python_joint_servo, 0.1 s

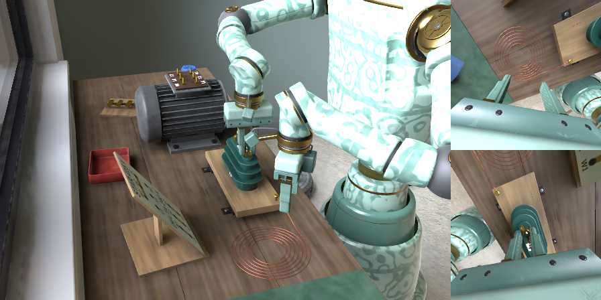R joints 88 4 -93 88 112 -104 34, 438 49 136, 0 0 -100, 99 -12 0, 17. L joints 49 53 -46 119 113 -130 -118, 421 270 136, 0 0 -100, -60 -80 0, 62. Torso joints 294. Base. Camera 789 1015 716, -25 -83 -49, -96 29 0
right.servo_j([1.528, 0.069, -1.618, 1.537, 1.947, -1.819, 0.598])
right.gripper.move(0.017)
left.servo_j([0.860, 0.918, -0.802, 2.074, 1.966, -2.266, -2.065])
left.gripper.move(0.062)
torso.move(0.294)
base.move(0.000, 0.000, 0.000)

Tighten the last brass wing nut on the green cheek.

right.servo_j([1.567, 0.065, -1.657, 1.539, 1.957, -1.775, 1.017])
right.gripper.move(0.000)
left.servo_j([0.866, 0.920, -0.804, 2.077, 1.972, -2.269, -2.060])
torso.move(0.293)
